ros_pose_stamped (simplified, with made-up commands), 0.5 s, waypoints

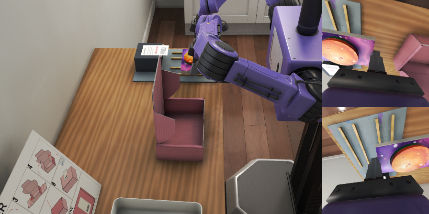R 407 -267 109, 26 -2 -97, 1 100 -2, 0. L 408 -99 108, 27 0 -96, 1 100 1, 0. Base. Camera 365 1026 980, 12 -72 -68, -99 -10 -7
right_pose: {position: {x: 0.4065, y: -0.2670, z: 0.1090}, orientation: {x: 0.006, y: 0.991, z: -0.010, w: 0.131}}
right_gripper: {position: 0.0000}
left_pose: {position: {x: 0.4076, y: -0.0991, z: 0.1077}, orientation: {x: 0.007, y: 0.990, z: 0.002, w: 0.137}}
left_gripper: {position: 0.0000}
base: {forward: 0.0000, left: 0.0000, turn_left: 0.000}

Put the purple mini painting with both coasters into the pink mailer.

right_pose: {position: {x: 0.3919, y: -0.1208, z: 0.1199}, orientation: {x: 0.003, y: 0.991, z: 0.000, w: 0.131}}
left_pose: {position: {x: 0.3927, y: 0.0415, z: 0.1201}, orientation: {x: 0.007, y: 0.991, z: -0.001, w: 0.132}}
base: {forward: -0.0001, left: 0.0000, turn_left: 0.000}
